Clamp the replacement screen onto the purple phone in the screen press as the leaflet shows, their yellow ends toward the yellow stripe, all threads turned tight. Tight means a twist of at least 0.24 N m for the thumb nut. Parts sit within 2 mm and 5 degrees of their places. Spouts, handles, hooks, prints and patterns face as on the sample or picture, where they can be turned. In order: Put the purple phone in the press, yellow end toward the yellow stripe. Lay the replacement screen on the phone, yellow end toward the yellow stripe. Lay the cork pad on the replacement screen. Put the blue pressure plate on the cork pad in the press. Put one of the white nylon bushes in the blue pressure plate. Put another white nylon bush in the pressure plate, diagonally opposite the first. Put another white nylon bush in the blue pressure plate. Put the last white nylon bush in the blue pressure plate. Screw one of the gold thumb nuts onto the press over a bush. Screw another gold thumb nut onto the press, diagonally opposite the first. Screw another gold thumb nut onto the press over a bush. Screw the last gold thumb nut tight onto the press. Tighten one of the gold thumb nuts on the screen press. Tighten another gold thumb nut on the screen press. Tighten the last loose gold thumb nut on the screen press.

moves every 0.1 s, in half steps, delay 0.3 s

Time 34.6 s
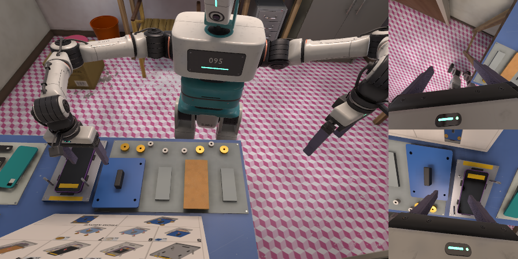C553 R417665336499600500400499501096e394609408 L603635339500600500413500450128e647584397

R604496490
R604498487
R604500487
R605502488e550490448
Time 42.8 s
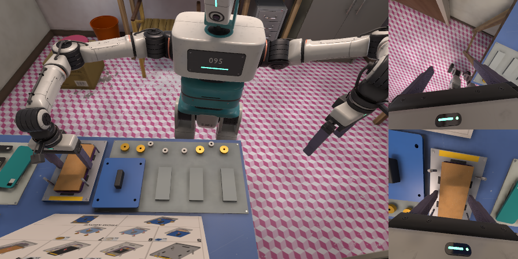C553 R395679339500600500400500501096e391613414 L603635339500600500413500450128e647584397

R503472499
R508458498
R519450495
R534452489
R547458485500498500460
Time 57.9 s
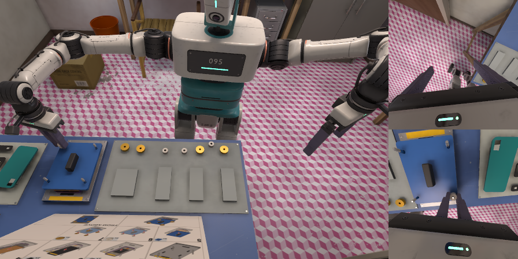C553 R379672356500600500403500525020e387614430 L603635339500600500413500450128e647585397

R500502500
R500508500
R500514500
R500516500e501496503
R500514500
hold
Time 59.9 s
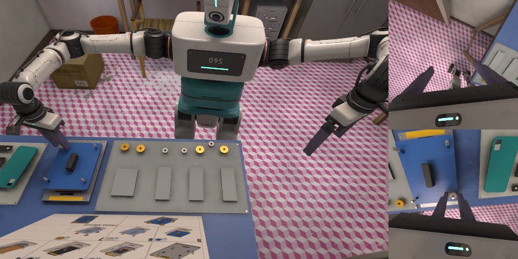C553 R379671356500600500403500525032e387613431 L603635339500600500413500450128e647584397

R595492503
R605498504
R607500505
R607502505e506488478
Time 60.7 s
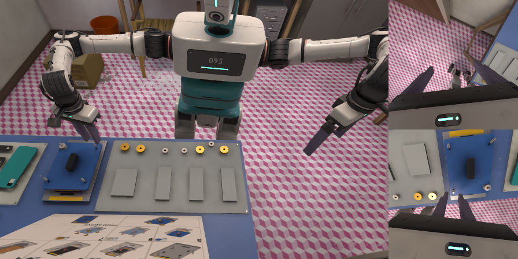C553 R411663357499600500403499525032e388611427 L603635339500600500413500450128e647584397

R608504503
R607506505e525486439
R605510504e533482434
R604516503e539486430
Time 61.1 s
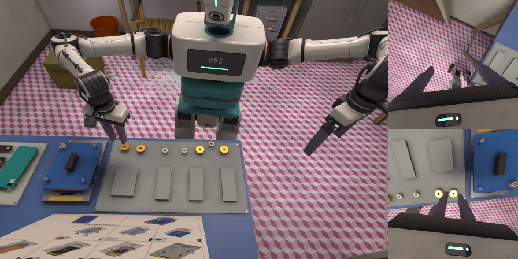C553 R437664358499600500403499525032e390609417 L603635339500600500413500450128e647584397

R601526504e541496431
R595534503e543498435
R574546503e539508446
R552552502
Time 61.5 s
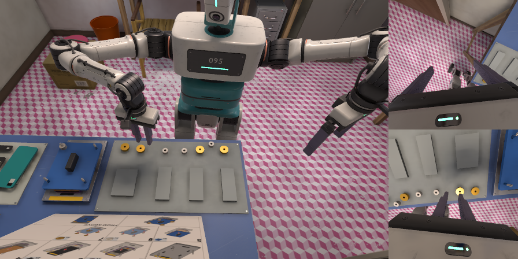C553 R460667359499600500403499525032e397605402 L603635339500600500413500450128e647584397

R527548501
R509536500
R500518500
hold
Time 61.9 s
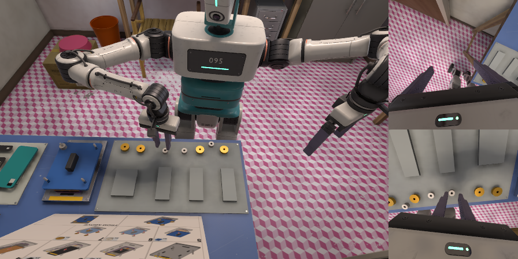C553 R475677359499600500403499525032e406607390 L603635339500600500413500450128e647584397

R500500500
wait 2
R500504500
R501510498
R501518498
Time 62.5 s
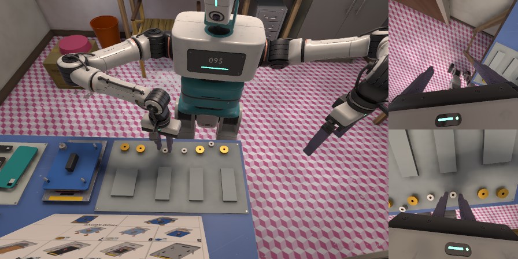C553 R475680359500600500403500525032e406609389 L603635339500600500413500450128e648584397

R500520500
R500516500
R500512500
hold
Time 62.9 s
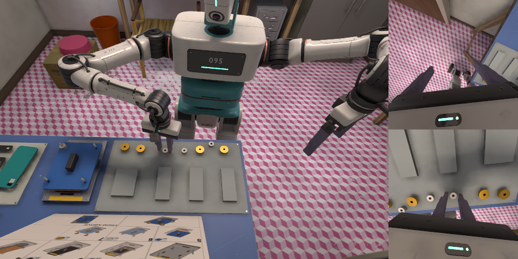C553 R476682359500600500403500525032e407610389 L603635339500600500413500450128e648584397

R500502500
R500500500500500500486
hold
hold
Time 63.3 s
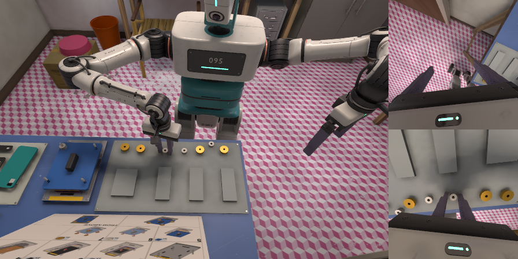C553 R476685359500600500403500525032e407612389 L603635339500600500413500450128e648584397

hold
hold
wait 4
R500500500500500500496
hold
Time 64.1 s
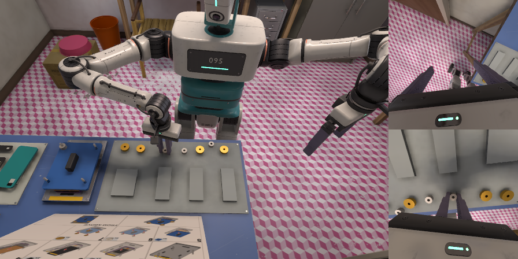C553 R476685359500600500403500525021e407612389 L603635339500600500413500450128e648584397

hold
R500486500
R498470499
R491452495
R483440490
R469438482
R456446476
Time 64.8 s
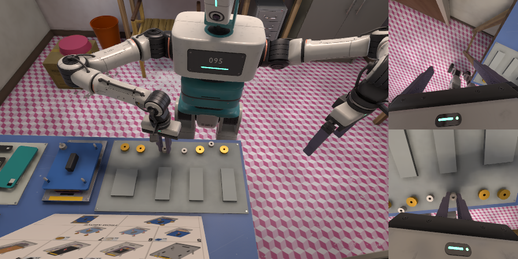C553 R475681359500600500403500525021e406610389 L603635339500600500413500450128e648584397

R441456467e483482527
R429464458e483486527
R421474453
R416482450
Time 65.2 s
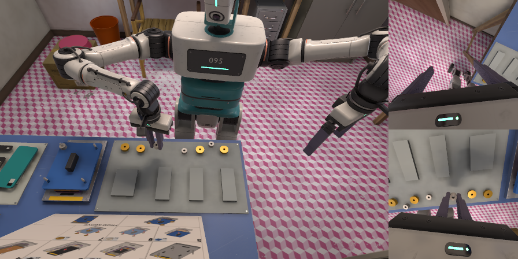C553 R468668355500600500403500525021e404606393 L603635339500600500413500450128e648584397

R411492450
R410496447
R409500446
R410500447
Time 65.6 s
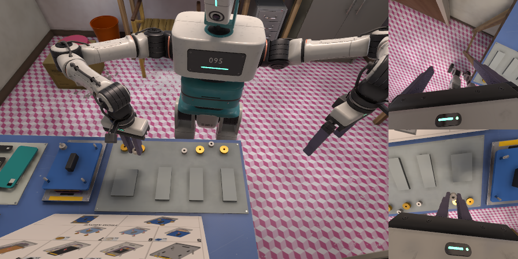C553 R450663344501600500403501525021e400605399 L603635339500600500413500450128e648584397

R410502447e503498495
R412504448e507494492
R416506450
R424508455
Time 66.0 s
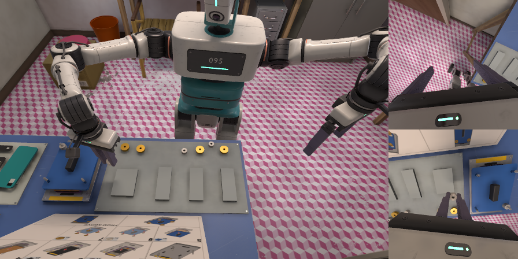C553 R430663333501600501403501525021e398607400 L603635339500600500413500450128e648584397

R448510466
R471512479
R487510490
hold
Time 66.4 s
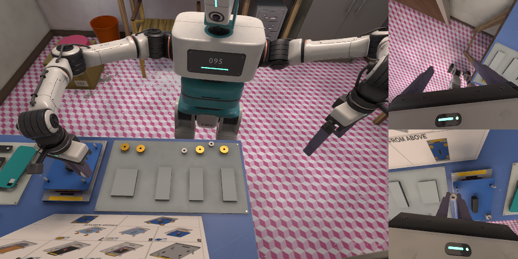C553 R413664323501600501403501525021e400606397 L603635339500600500413500450128e647584397

R500500500
hold
hold
hold
R503502499
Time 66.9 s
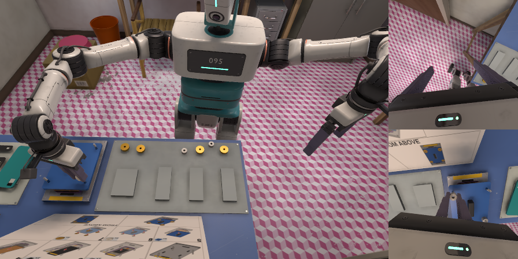C553 R410666322500600500403500525021e401607396 L603635339500600500413500450128e647584397

R503506499
R500512500
R500514500
R500518500
R500520500
R500518500
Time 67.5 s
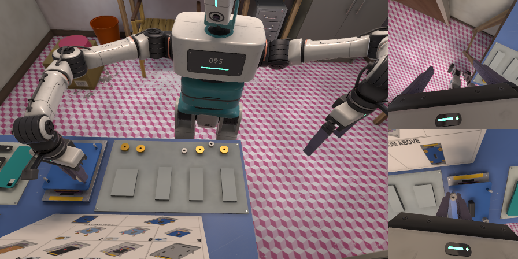C553 R410667322500600500403500525021e401608396 L603635339500600500413500450128e647584397

R500512500
R500506500
hold
hold
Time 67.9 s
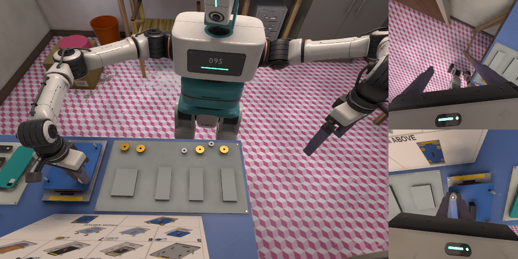C553 R410671322500600500403500525021e401609396 L603635339500600500413500450128e647584397

R500508500
R500516500
R500518500
R500512500
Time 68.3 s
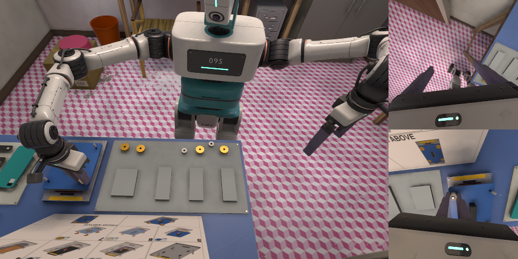C553 R410672322500600500403500525021e401610396 L603635339500600500413500450128e647584397

R500506500
hold
hold
R500502500500500500512
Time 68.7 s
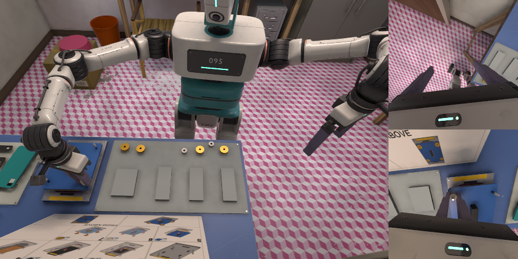C553 R410675322500600500403500525021e401611396 L603635339500600500413500450128e647584397

hold
hold
hold
hold
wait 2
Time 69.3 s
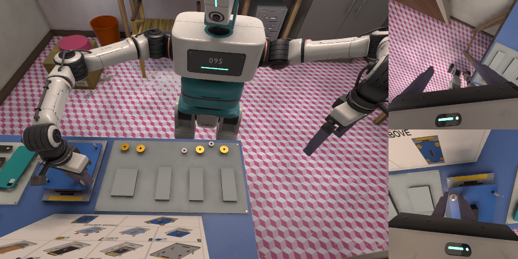C553 R410675322500600500403500525033e401611396 L603635339500600500413500450128e647584397

hold
R500486500
R500470500
R503452502
R511446504
R537458516e498476508
R564478529
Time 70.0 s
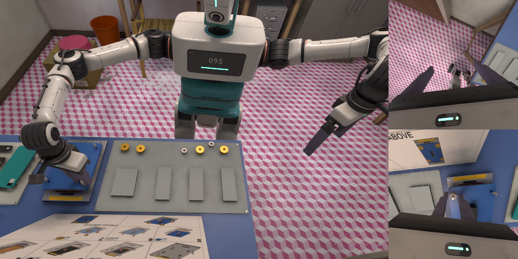C553 R410672322500600500403500525033e401610396 L603635339500600500413500450128e647584397

R581492539
R591498542
R596500542
R597502543
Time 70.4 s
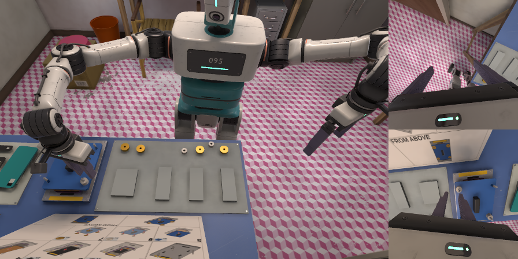C553 R418663325500600500403500525033e400606398 L603634339500600500413500451128e647584397

R596502545
R595500544e514488483
R596500542
R596500542
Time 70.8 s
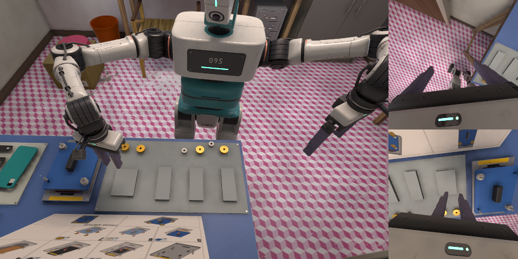C553 R438663334499600499403499525033e400606398 L603635339500600500413500450128e647584397

R595504544
R595508544
R596514542e541490459
R594518541
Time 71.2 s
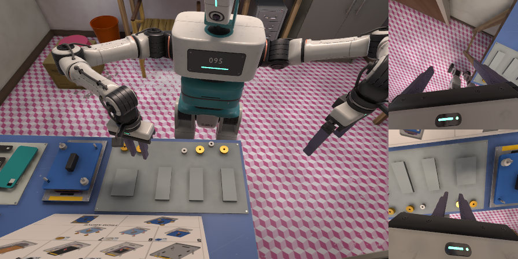C553 R459663343499600500403499525033e404604393 L603635339500600500413500450128e647584397

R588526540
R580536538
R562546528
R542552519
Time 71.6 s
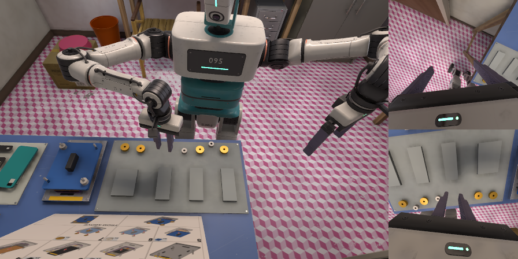C553 R480666353499600500403499525033e412602385 L603635339500600500413500450128e647584397

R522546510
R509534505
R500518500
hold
